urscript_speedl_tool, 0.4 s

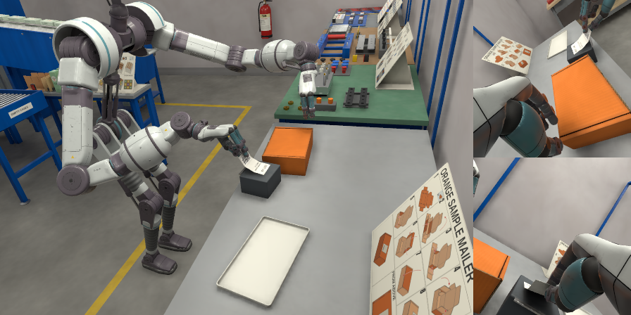R -45 636 1092, 57 76 -31, 67 -65 -37, 0, tips 22 50 152, 25 66 154, 9 55 80. L 236 615 1358, 7 100 -2, 9 1 100, 25, tips 22 -36 153, 30 -80 154, 6 -81 154. Base. Camera 1565, -5 51 86, 99 10 0

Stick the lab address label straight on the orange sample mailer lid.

speedl(in_tool([-0.002, 0.079, -0.121, 0.00, 0.00, 0.00]), a=5) # right
rq_move(255) # right
set_thumb([0.000, 0.000, 0.000]) # right
set_index([0.000, 0.000, 0.000]) # right
set_middle([0.000, 0.000, 0.000]) # right
speedl(in_tool([0.000, 0.000, 0.000, 0.00, 0.00, 0.00]), a=5) # left
rq_move(202) # left
set_thumb([0.000, 0.000, 0.000]) # left
set_index([0.000, 0.000, 0.000]) # left
set_middle([0.000, 0.000, 0.000]) # left
set_base([0.000, 0.000, 0.000])
